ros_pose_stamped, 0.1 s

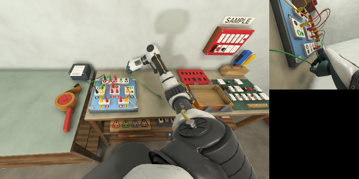R 573 -407 66, 52 13 -84, 6 98 19, 0, tips 15 37 125, 17 53 126, 7 44 67, -10 41 60, -21 40 54. Base. Head -38 46. Camera 96 -55 578, 48 -42 -77, -61 -79 5
pose: {position: {x: 0.5731, y: -0.4073, z: 0.0657}, orientation: {x: 0.057, y: 0.959, z: 0.085, w: 0.265}}
gripper: {position: 0.0000}
thumb: {thumb_x: 0.0147, thumb_y: 0.0366, thumb_z: 0.1254}
index: {index_x: 0.0167, index_y: 0.0526, index_z: 0.1260}
middle: {middle_x: 0.0066, middle_y: 0.0442, middle_z: 0.0670}
ring: {ring_x: -0.0096, ring_y: 0.0410, ring_z: 0.0597}
little: {little_x: -0.0214, little_y: 0.0404, little_z: 0.0539}
base: {forward: 0.0000, left: 0.0000, turn_left: 0.000}
head: {pan: -0.662, tilt: 0.806}

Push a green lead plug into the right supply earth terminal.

pose: {position: {x: 0.5566, y: -0.4128, z: 0.0762}, orientation: {x: 0.101, y: 0.953, z: 0.131, w: 0.255}}
gripper: {position: 0.0002}
thumb: {thumb_x: 0.0157, thumb_y: 0.0486, thumb_z: 0.1224}
index: {index_x: 0.0177, index_y: 0.0431, index_z: 0.1230}
middle: {middle_x: 0.0066, middle_y: 0.0441, middle_z: 0.0660}
ring: {ring_x: -0.0102, ring_y: 0.0416, ring_z: 0.0592}
little: {little_x: -0.0207, little_y: 0.0404, little_z: 0.0544}
